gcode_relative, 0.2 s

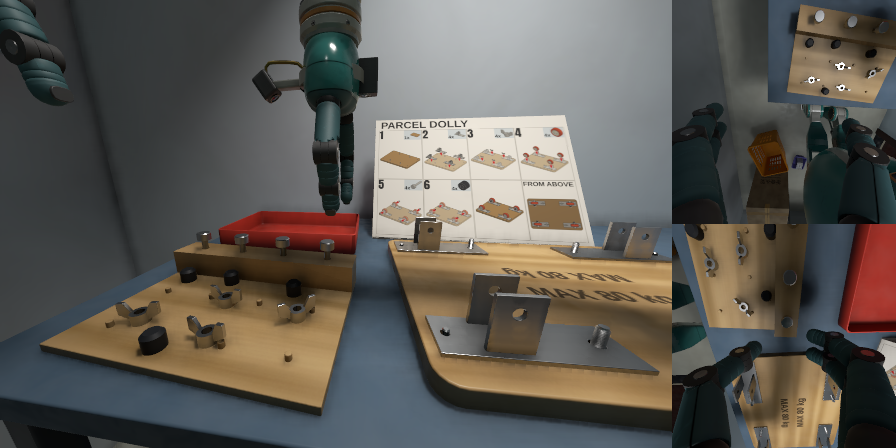R 447 46 122, 1 -2 -100, 100 2 1, 49, tips 0 -33 145, 12 33 146, -12 33 147. L 328 292 209, 0 0 -100, 0 -100 0, 126, tips 0 75 145, 12 -74 147, -12 -74 147. Base. Camera 190 12 155, 96 12 -25, 13 -99 0

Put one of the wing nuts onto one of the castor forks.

T1 G91 G1 X0.0 Y0.0 Z0.0 A0.0 B0.0 C0.0 S49.5
M100 (base) -26.0 30.4 0.0
